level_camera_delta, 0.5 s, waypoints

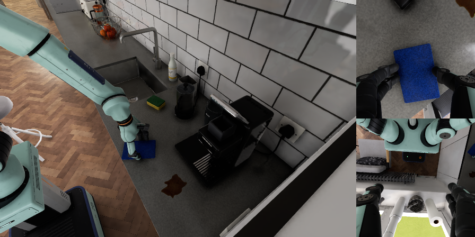R -565 146 -80, 0 100 0, 83 0 55, 152, tips 0 -92 177, 15 90 178, -15 90 178. L -168 654 442, 17 99 1, -7 3 -100, 80, tips 0 51 177, 15 -51 178, -15 -52 178. Camera 678, 0 73 69, 100 -1 0

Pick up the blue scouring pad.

R501500500500500500500 L559503446501466500503t500503501i500500500m500501501
